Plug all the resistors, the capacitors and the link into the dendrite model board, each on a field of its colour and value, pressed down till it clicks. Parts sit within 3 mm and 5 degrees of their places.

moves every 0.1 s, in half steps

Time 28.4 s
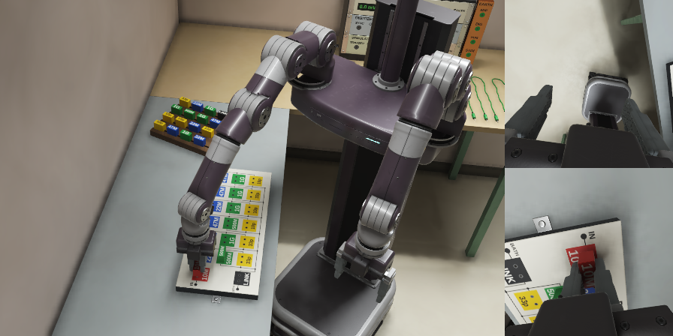C543 R473807481500600500401500512018e506708526 L568759434500600501420500561094e592650474

R502510502
R502514502
R502516502
R502516502
R502516502
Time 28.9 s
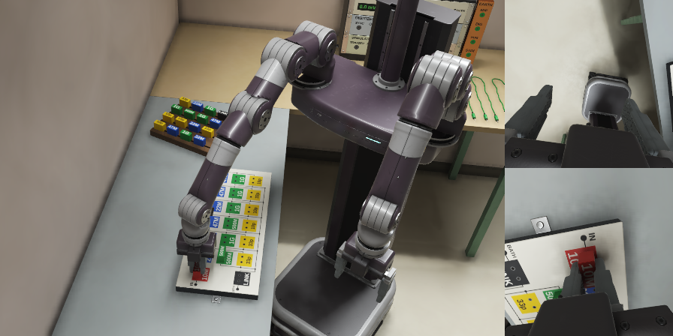C543 R473809481500600500401500511018e506711526 L568759435500600501420500561094e592651474

R502520502
R502524502
R502528502
R502532502
R502534502
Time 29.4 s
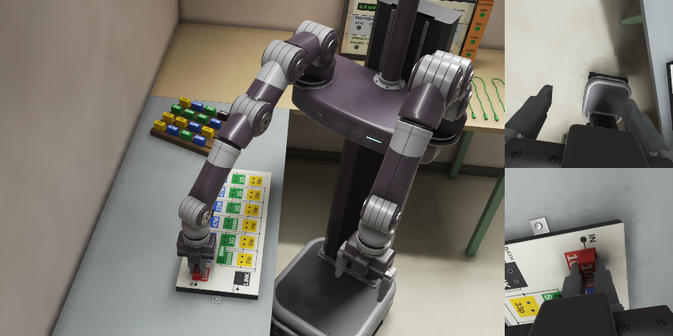C543 R473811481500600500401500511018e506713526 L569759435500600501420500561094e592651474

R498502500500500500500
R500502500
L498500500
hold
hold
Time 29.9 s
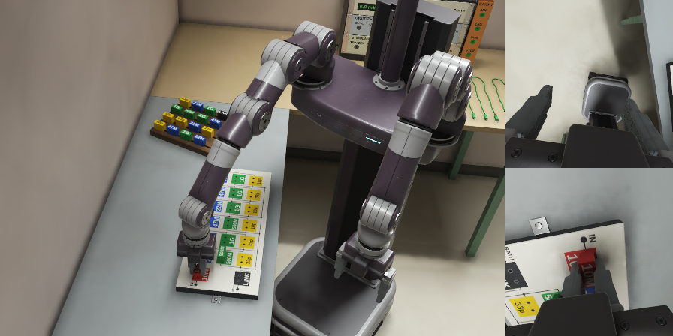C543 R473811481500600500401500511018e506712526 L568759434500600501420500561094e592651474

hold
R500498502
hold
hold
hold
R500498500500500500520
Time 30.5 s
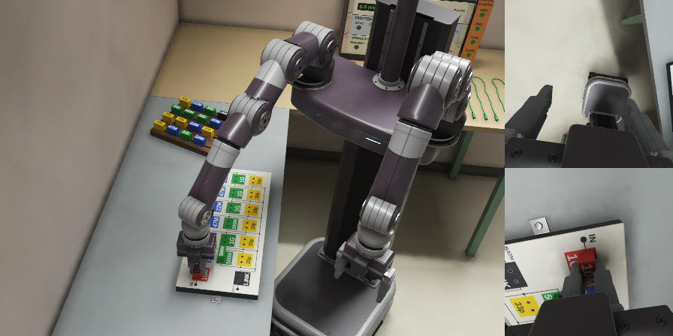C543 R473811481500600500401500511018e506711526 L568759434500600501420500561094e592651474

hold
hold
hold
R502498504
R502486504498502500500
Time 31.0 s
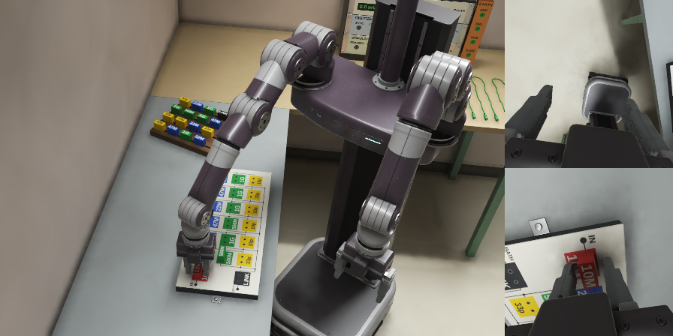C543 R473811481500600500401500511038e506712526 L568759434500600501420500561094e592650474

R502468504498504500500
R504454522500514500500
R507448552500526500500
R509456579500534500500
R513476599502536500500
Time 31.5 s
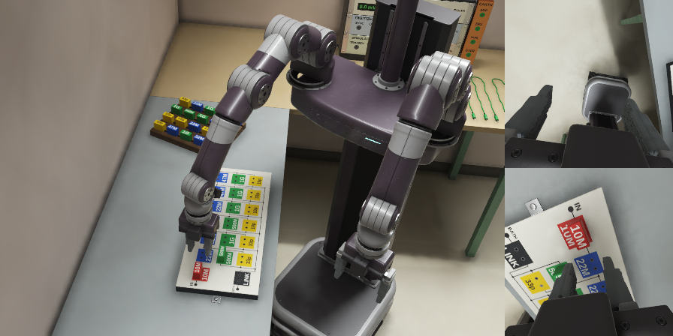C543 R475800493499600499405500532038e506694530 L568759434500600501420500561094e592650474

R514492607502536500500
R512498607502538498500
R512498607502538498500
R514498609502538500500
R514500609502538500500
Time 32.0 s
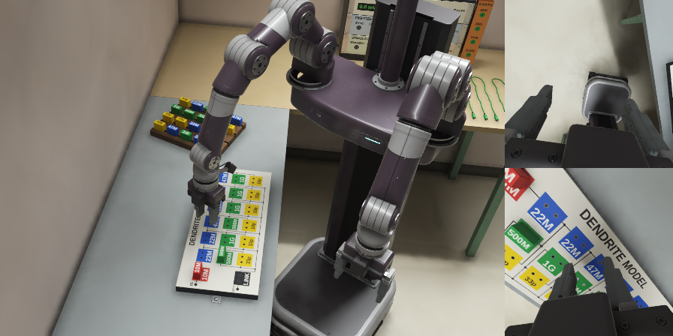C543 R478799521500600499421500562038e504682543 L568759434501600501420500561094e592651474

R514500609502538500500
R514498609502538500500
R512498607502538500500
R512500607502538500500
R514500607502538500500
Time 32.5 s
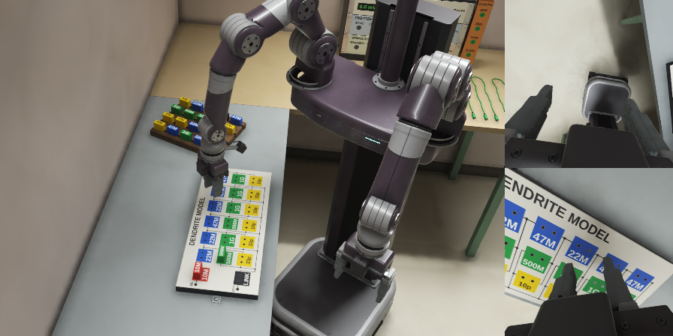C543 R482799550500600499447500585038e500676558 L568759435500600501420500561094e592651474

R514500607502538500500
R514498609502538500500
R514498607502536500500e495496575
R514500607500538500500e511500581 Le500500500
R514500607500538500500e514502583
